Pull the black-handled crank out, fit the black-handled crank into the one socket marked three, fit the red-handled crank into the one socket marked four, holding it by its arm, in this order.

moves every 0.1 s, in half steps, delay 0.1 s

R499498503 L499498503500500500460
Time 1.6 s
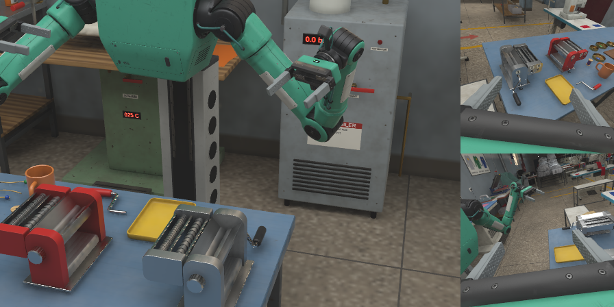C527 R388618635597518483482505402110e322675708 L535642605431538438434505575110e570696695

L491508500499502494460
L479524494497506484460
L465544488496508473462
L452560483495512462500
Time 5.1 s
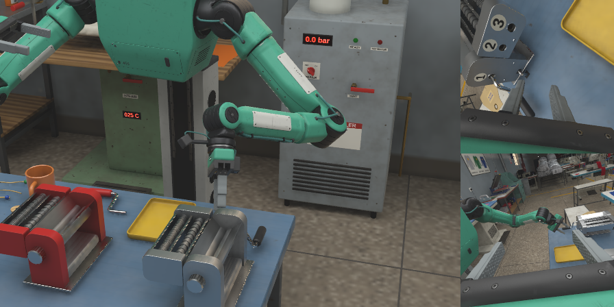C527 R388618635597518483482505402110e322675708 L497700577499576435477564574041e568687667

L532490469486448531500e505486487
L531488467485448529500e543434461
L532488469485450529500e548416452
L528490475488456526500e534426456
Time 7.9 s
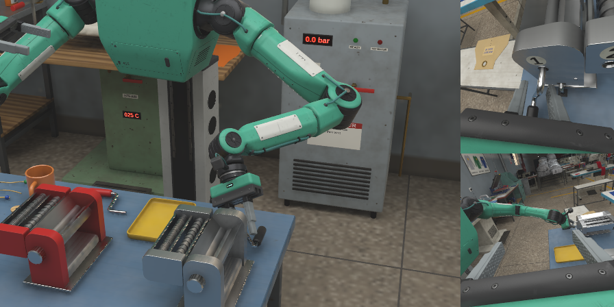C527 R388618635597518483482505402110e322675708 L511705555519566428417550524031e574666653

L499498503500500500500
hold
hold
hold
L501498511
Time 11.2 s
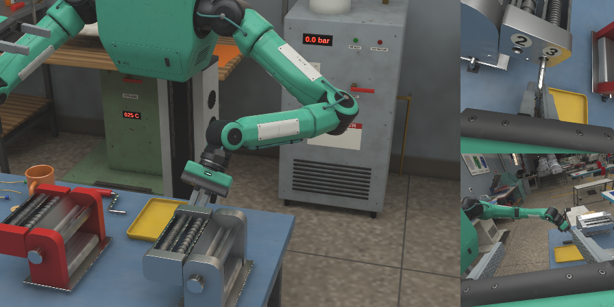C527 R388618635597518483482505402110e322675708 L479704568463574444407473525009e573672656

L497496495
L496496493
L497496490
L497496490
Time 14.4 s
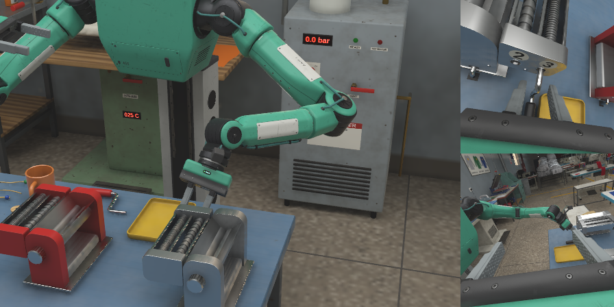C527 R388618635597518483482505402110e322675708 L479700566463574444407473525035e572671655

L471478559505500491500
L436506560509498487500
L416520561511496486500
L414522562510496484500
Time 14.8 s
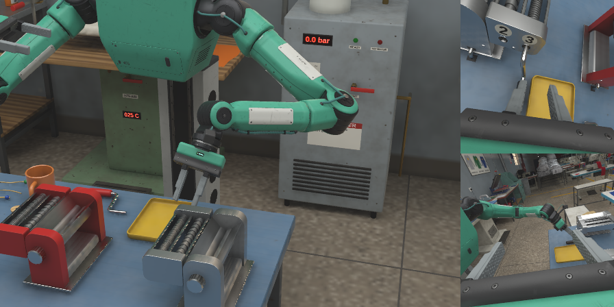C527 R388618636597518483482505402110e322675708 L474696579468578447406478524035e570672653

L414522565510496484500
L414522565510498484500
L415522564510498484500
L417520563510496484500e406512454
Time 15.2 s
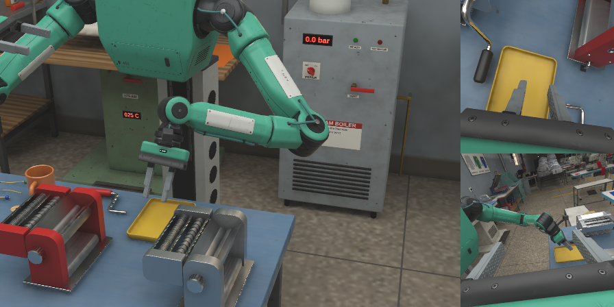C527 R388618635597518483482505402110e322675708 L455702592479585452403488520035e550684646

L423518560509496487500e422486445
L435516550507498488500e431478449
L452514539506498490500e445478460
L467508527506498495500e461480470
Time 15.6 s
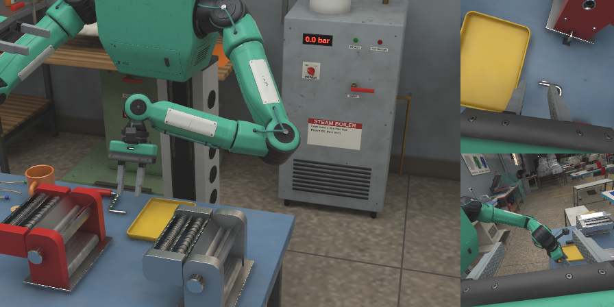C527 R388618635597518483482505402110e322675708 L438707605491590457401498517035e532684635

L483502515504500498500e479488484
Le493494495
L501498502
hold
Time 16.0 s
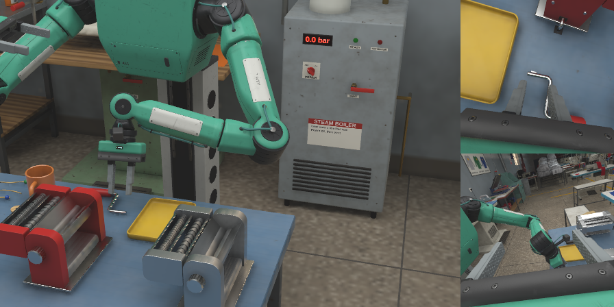C527 R388618636597518483482505402110e322675708 L433708608494591459401500516035e526681631

hold
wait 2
L503498501
hold
hold
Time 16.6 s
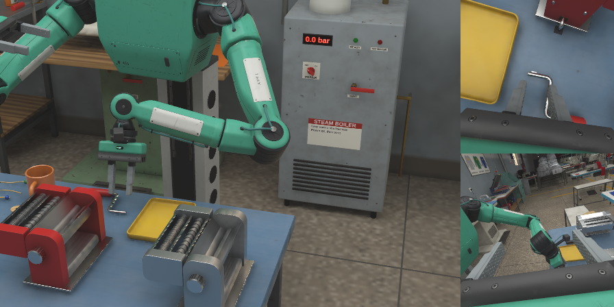C527 R388618636597518483482505402110e322675708 L433708608493591459401500516035e527681632

hold
L488504512500502500496e491492491
L475510521500506500500e482482482
L470516521500506500500e479480479
L474520515500504500500e482482482
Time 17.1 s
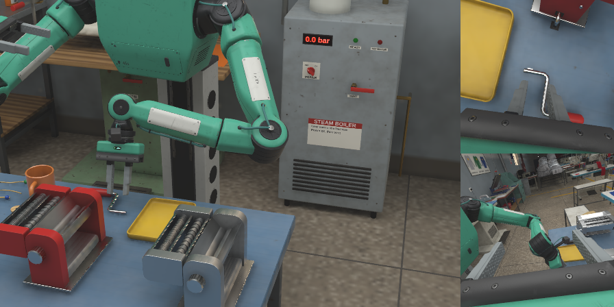C527 R388618636597518483482505402110e322675708 L431709610492591460402500518031e525679630

L484524503e489492492
L496526495
L498524492
L500522491
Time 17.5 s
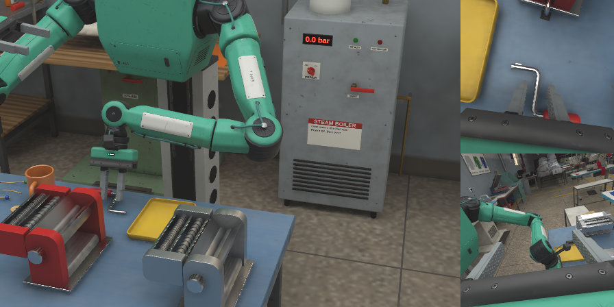C527 R388618635597518483482505402110e322675708 L427715611492591460402500520031e523677628

L500514496
hold
L501500502
L501500502500500500470
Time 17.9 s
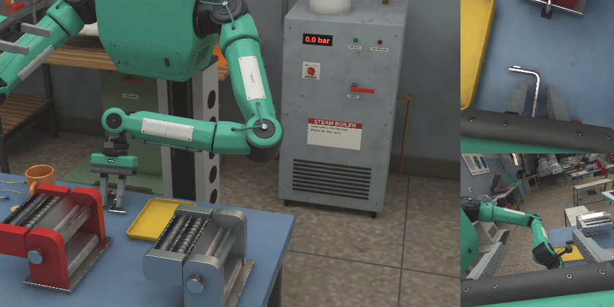C527 R388618636597518483482505402110e322675708 L426718610492591460402500520031e523678628

hold
hold
hold
hold
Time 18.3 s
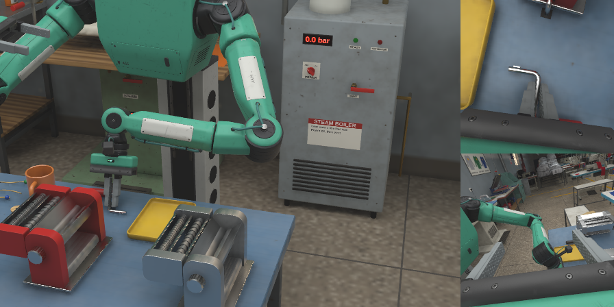C527 R388618636597518483482505402110e322675708 L426718610492591460402500520008e523678628

hold
L500484500500506500500
L498466501499514503500
L496452500495526509500
L496448497493540512500
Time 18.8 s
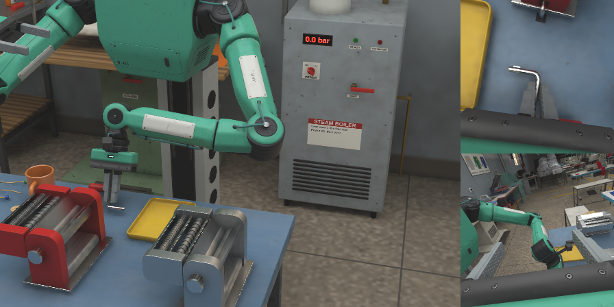C527 R388618635597518483482505402110e322675708 L426714610487591460404499528008e524677627

L501456488493550512500
L506468479492558515500
L510478475490560516500
L512482474490560516500
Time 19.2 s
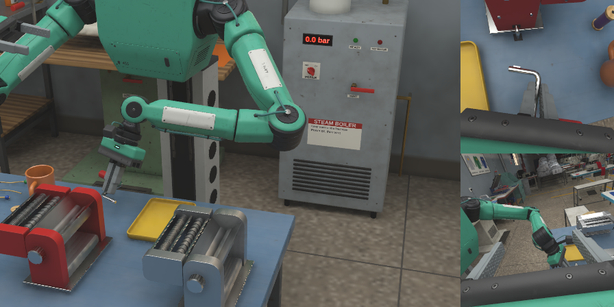C527 R388618636597518483482505402110e322675708 L426705606463586465423493563008e537669627

L512486474493562517500
L512486474493560517500
L514484473491560518500
L515484475490560516500
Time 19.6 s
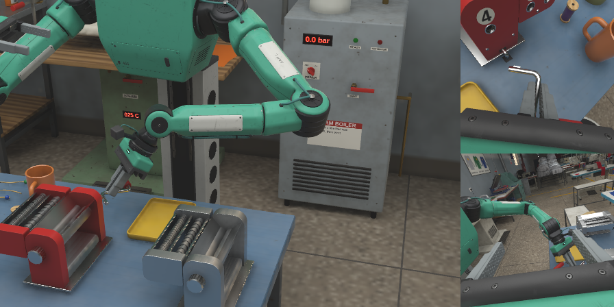C527 R388618635597518483482505402110e322675708 L429703601440578482461491592008e551661630

L516484474490560516500
L515486475492558515500
L508488476492552515500
L502490477493544512500
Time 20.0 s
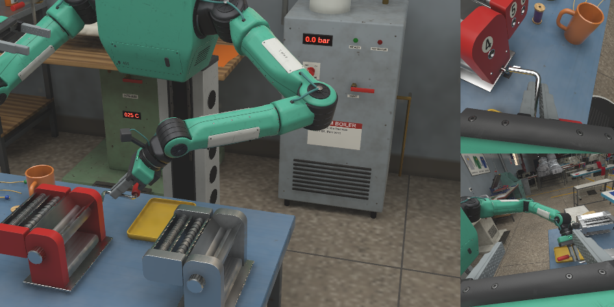C527 R388618635597518483482505402110e322675708 L432700594428570507505495600008e555657630

L498494477495532507500
L495496480495522504500
L496496491497512504500
hold
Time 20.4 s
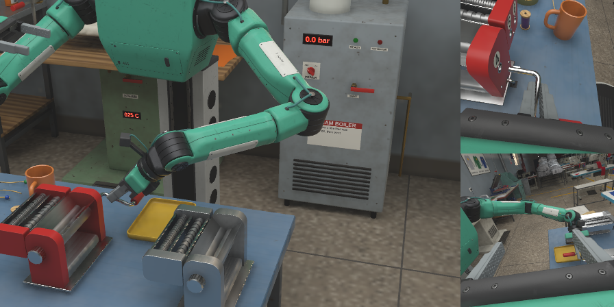C527 R388618635597518483482505402110e322675708 L431699589427566521527500596008e550659628

hold
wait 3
L499498503
hold
L499498503
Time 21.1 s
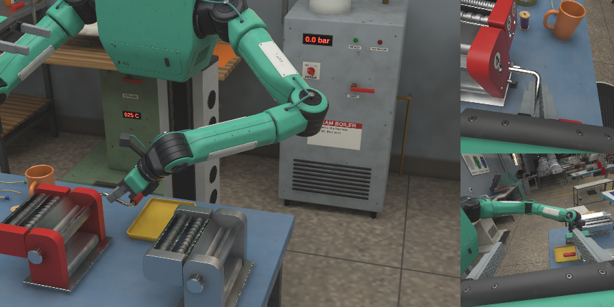C527 R388618635597518483482505402110e322675708 L431699589427565521528500596008e549660628

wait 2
L500498500
L500498496
L498496492500498500500
L500496491
